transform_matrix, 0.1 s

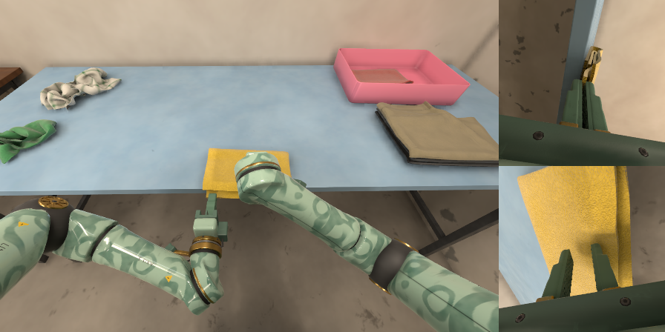R 513 -20 42, 62 -1 -79, -79 -2 -62, 24. L 464 97 8, 99 2 -13, 13 -2 99, 3. Base. Head 0 50. Camera 178 0 486, 64 0 -77, 0 -100 0
right matrix: 0.010 -0.788 0.616 0.513 -1.000 -0.021 -0.011 -0.020 0.021 -0.616 -0.787 0.042; gripper: 0.024
left matrix: -0.022 0.133 0.991 0.464 0.999 -0.022 0.025 0.097 0.025 0.991 -0.132 0.008; gripper: 0.003
base: 0.000 0.000 0.000
head: -0.002 0.872

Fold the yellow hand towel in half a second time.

right matrix: 0.011 -0.824 0.567 0.509 -1.000 -0.021 -0.011 -0.017 0.021 -0.566 -0.824 0.049; gripper: 0.051
left matrix: -0.021 0.133 0.991 0.464 0.999 -0.022 0.025 0.097 0.025 0.991 -0.132 0.008
